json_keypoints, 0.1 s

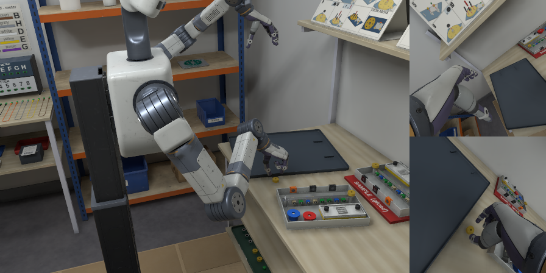R 498 8 45, 0 -1 -100, 100 -2 0, 19, tips 15 23 124, 15 71 126, 6 44 74, -10 40 66, -21 39 60. L 552 296 464, 0 0 -100, -100 0 0, 96, tips 15 12 123, 21 -106 124, 4 -106 125, -13 -107 122, -28 -104 102. Base. Camera -8 -1138 814, 19 88 -44, 97 -23 -6
{"right": {"points": [498.0, 8.6, 165.4, 478.1, 8.4, 45.5, 517.3, 7.5, 45.4], "thumb": [15.2, 23.0, 124.1], "index": [15.2, 70.8, 125.5], "middle": [6.1, 43.5, 74.4], "ring": [-9.9, 40.4, 65.8], "little": [-21.0, 38.8, 59.6]}, "left": {"points": [551.7, 296.5, 584.1, 493.6, 296.4, 464.2, 609.6, 296.5, 464.1], "thumb": [15.1, 12.0, 123.1], "index": [21.1, -105.7, 124.2], "middle": [4.0, -106.2, 125.3], "ring": [-12.5, -106.9, 121.5], "little": [-28.1, -104.4, 102.2]}, "base": [0.0, 0.0, 0.000]}

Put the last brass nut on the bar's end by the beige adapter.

{"right": {"points": [497.8, 8.6, 162.7, 478.1, 8.6, 42.7, 517.1, 7.6, 42.6], "thumb": [15.3, 22.8, 124.2], "index": [15.2, 70.9, 125.5], "middle": [5.7, 43.5, 74.2], "ring": [-9.9, 40.3, 65.8], "little": [-20.7, 38.9, 59.7]}, "left": {"points": [551.5, 296.9, 584.1, 493.4, 296.8, 464.1, 609.4, 296.8, 464.0]}}
